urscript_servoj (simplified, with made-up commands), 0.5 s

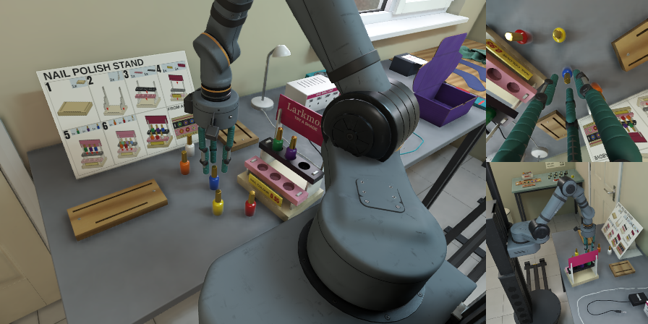R joints 44 -56 36 121 -7 26 -1, 485 -42 82, 0 0 -100, -13 99 0, 38. Torso joints 791. Base. Camera -16 258 582, 61 -47 -64, -56 -82 8
servoj([0.7690, -0.9849, 0.6312, 2.1177, -0.1269, 0.4527, -0.0221])
rq_move(179)
set_torso([0.791])
set_base([0.000, 0.000, 0.0000])

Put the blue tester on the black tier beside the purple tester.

servoj([0.7715, -0.9902, 0.6904, 2.1166, -0.1126, 0.3828, 0.0028])
